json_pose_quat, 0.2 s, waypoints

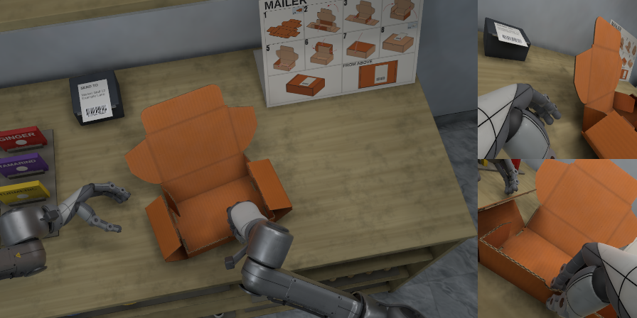R 520 -139 44, -6 4 -100, 98 19 -5, 0, tips 17 43 134, 24 56 135, 6 57 134, -12 57 131. L 628 132 61, -33 -79 -52, -94 25 21, 71, tips 12 -8 134, 24 -95 136, 6 -95 135, -12 -95 131. Base. Camera 162 -68 1298, 40 -8 -91, -20 -98 0
{"right": {"position": [0.520, -0.139, 0.044], "rotation": [0.035, -0.638, -0.769, 0.002], "gripper": 0.000, "thumb": [0.017, 0.043, 0.134], "index": [0.024, 0.056, 0.135], "middle": [0.006, 0.057, 0.134], "ring": [-0.012, 0.057, 0.131]}, "left": {"position": [0.628, 0.132, 0.061], "rotation": [0.440, 0.569, -0.659, 0.220], "gripper": 0.071, "thumb": [0.012, -0.008, 0.134], "index": [0.024, -0.095, 0.136], "middle": [0.006, -0.095, 0.135], "ring": [-0.012, -0.095, 0.131]}, "base": [0.000, 0.000, 0.000]}

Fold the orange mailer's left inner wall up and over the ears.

{"right": {"position": [0.522, -0.139, 0.038], "rotation": [0.043, -0.640, -0.767, 0.015], "thumb": [0.021, 0.076, 0.118], "index": [0.021, 0.039, 0.127], "middle": [0.006, 0.052, 0.131], "ring": [-0.011, 0.051, 0.128]}, "left": {"position": [0.637, 0.106, 0.055], "rotation": [0.444, 0.569, -0.654, 0.226], "thumb": [0.012, -0.007, 0.134], "index": [0.024, -0.096, 0.136]}}
